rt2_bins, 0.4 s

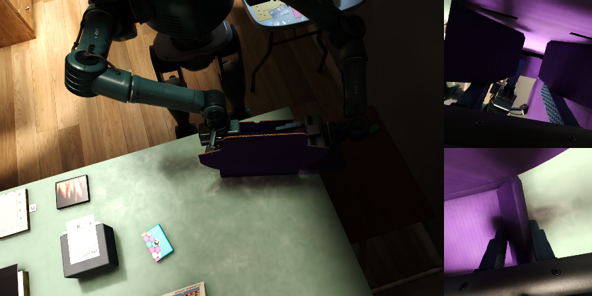R 482 -25 344, 23 2 -97, -23 -97 -7, 32. L 512 142 371, -24 -92 -31, 97 -25 -1, 69. Base. Camera 854 -88 1259, -39 6 -92, 28 96 -6

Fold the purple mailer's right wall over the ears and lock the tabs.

0 123 120 130 100 63 129 224 128 151 158 125 125 154 195 128 128 128
